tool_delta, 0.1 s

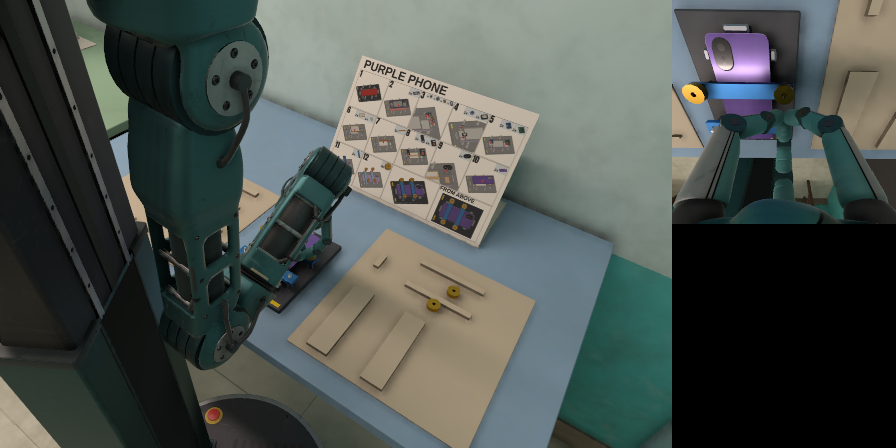R -25 645 611, 0 100 0, 44 0 -90, 0, tips 0 -9 150, 7 4 150, -7 4 150. Base. Camera 719, 4 68 73, 100 -6 0

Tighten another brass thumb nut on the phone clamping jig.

R507496494500500490535t500483502i518510502m483510502 B500500500
